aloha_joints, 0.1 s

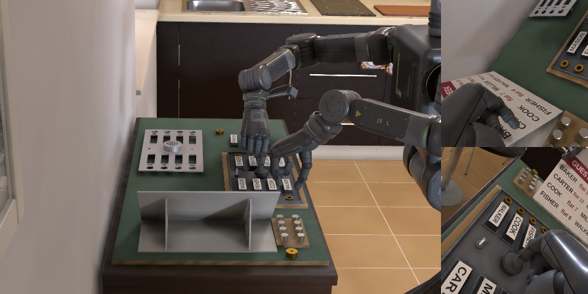R joints 77 40 -85 100 100 -54 -38, 429 -51 51, 1 4 -100, -1 100 4, 35, tips 15 12 125, 15 82 125, 6 44 74, -10 40 66, -21 39 59. L joints 95 84 -90 127 78 -57 22, 399 301 146, 0 0 -100, -91 41 0, 14, tips 15 -26 124, 15 -68 125, 7 -43 74, -10 -40 66, -21 -39 59. Torso joints 282. Base. Camera 607 1761 804, -4 -93 -37, -100 3 3
[1.656, 1.471, -1.575, 2.219, 1.359, -0.988, 0.389, 0.15, 0.015, -0.026, 0.124, 0.015, -0.068, 0.125, 0.007, -0.043, 0.074, -0.010, -0.040, 0.066, -0.021, -0.039, 0.059, 1.349, 0.693, -1.492, 1.754, 1.738, -0.935, -0.662, 0.37, 0.015, 0.012, 0.125, 0.015, 0.082, 0.125, 0.006, 0.044, 0.074, -0.010, 0.040, 0.066, -0.021, 0.039, 0.059, 0.282, 0.000, 0.000, 0.000]

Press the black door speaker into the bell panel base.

[1.658, 1.470, -1.573, 2.217, 1.362, -0.990, 0.388, 0.15, 0.015, -0.027, 0.124, 0.015, -0.068, 0.125, 0.006, -0.043, 0.074, -0.010, -0.040, 0.066, -0.021, -0.039, 0.059, 1.345, 0.680, -1.515, 1.742, 1.710, -0.942, -0.647, 0.36, 0.015, 0.012, 0.125, 0.015, 0.080, 0.126, 0.006, 0.044, 0.074, -0.010, 0.040, 0.066, -0.021, 0.039, 0.059, 0.282, 0.000, 0.000, 0.000]
